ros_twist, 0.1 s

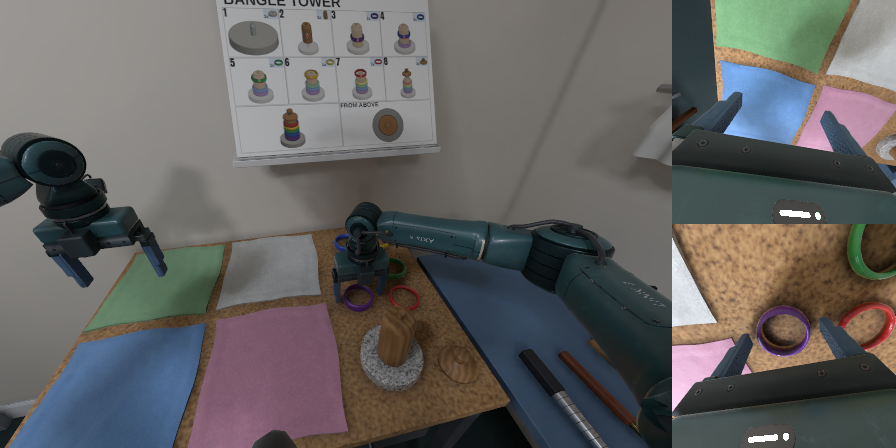R 498 -155 825, 0 0 -100, 0 -100 0, 95. L 502 284 981, 0 0 -100, 0 -100 0, 110. Base. Head -12 35. Camera 116 -18 1308, 80 -17 -57, -21 -98 0

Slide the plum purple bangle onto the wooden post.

right_twist: {linear: {x: 0.002, y: -0.001, z: -0.027}, angular: {x: 0.00, y: 0.00, z: 0.00}}
right_gripper: {position: 0.095}
left_twist: {linear: {x: 0.000, y: 0.000, z: 0.000}, angular: {x: 0.00, y: 0.00, z: 0.00}}
left_gripper: {position: 0.110}
cmd_vel: {linear: {x: 0.000, y: 0.000}, angular: {z: 0.00}}
head: {pan: 0.00, tilt: 0.00}
